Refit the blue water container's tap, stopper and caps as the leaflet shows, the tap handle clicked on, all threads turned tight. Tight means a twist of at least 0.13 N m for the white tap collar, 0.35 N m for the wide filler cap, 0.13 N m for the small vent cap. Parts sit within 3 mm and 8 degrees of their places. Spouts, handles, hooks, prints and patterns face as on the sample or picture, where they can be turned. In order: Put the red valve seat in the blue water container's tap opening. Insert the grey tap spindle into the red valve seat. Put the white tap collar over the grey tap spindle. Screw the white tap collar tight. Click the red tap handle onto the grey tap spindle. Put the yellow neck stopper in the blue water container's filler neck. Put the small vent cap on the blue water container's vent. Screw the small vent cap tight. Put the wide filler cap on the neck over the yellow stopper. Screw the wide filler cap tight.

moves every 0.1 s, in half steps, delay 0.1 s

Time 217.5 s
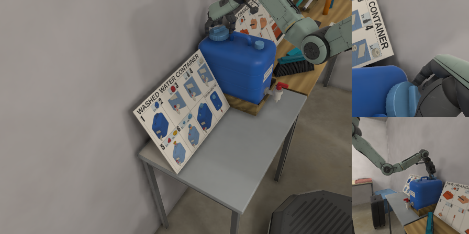C546 R530661528500596528400500502052t519509649i519605650m508554576r487552567e604635448

R499500504485532501500
R499500504487528501500
R500500502491518502500
R502500502496510501500
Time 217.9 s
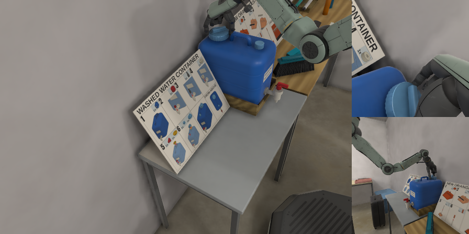C546 R530661528504598518402500522052t519508649i519605650m508554576r487552567e602635449

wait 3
Rt501508500i501491500
Rt499500500i500499500
Rt500499500i500501500
hold
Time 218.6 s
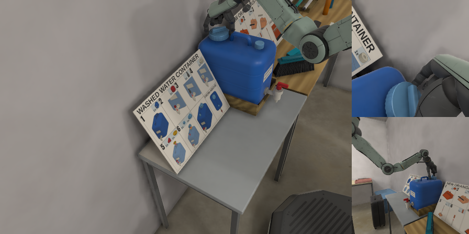C546 R530661528504598517403500524054t519507649i520607650m508554576r487552567e602635449

Rt500499500i500501500
hold
Rt500495500i500504500m500500501r500500501
Rt500492500i500507500m500499506r500498505
Rm500498509r500499506
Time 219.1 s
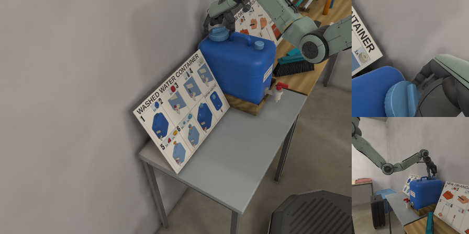C546 R531661528504598517403500524059t519504649i520611650m508554577r487552568e602635449

Rt500497500i500501500m500498509r500499506
R500500500502494498500m500500507r500499506
R500500498506486499500i500498500r500498505
R501500496513472499500r500498504
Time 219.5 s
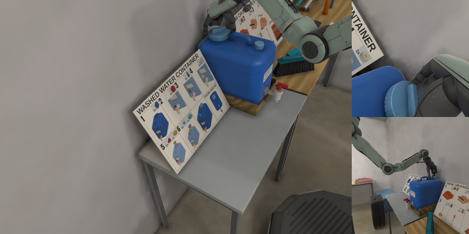C546 R530661528503598520402500519064t519499649i520613650m508553588r487549577e603635449

R503500496517458497500m500500501r500499502
R503500496518448500500
R504502499514444501500
R506502501508442502500
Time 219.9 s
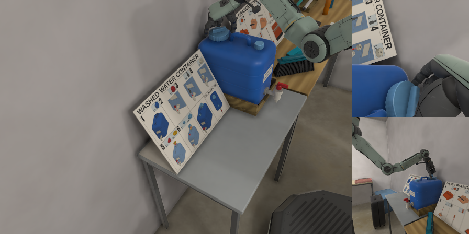C546 R531661528496595531401500487064t519499649i520613650m508553589r487548579e604635449

R505500503504440501500
R504500503500440500500
R505500503500440500500
R504500503500440500500
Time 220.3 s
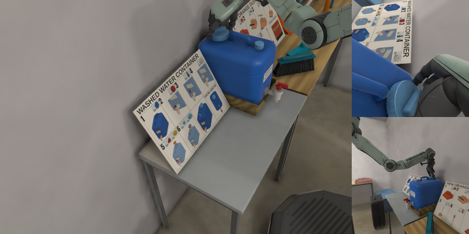C546 R531661528481594529417500445064t519499649i520613650m508553589r487548579e604628458

R504498503498446500500
R503498505498454500500t500503500i500497500
R502500502500464500500t500505500i500495500
R502500500500474500500t500505500i500495500
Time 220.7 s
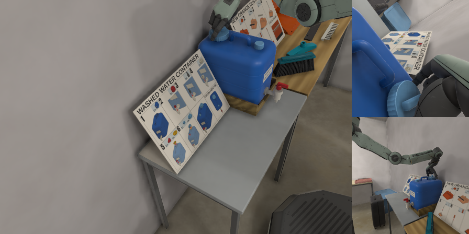C546 R531661529471594519444500417062t519501649i520611650m508553589r487548579e600614469

Rt500505500i500500501
R502498500t500505500i500501500
R502498500500500498500t500505500
R500500502500502500500t500505500i500501500
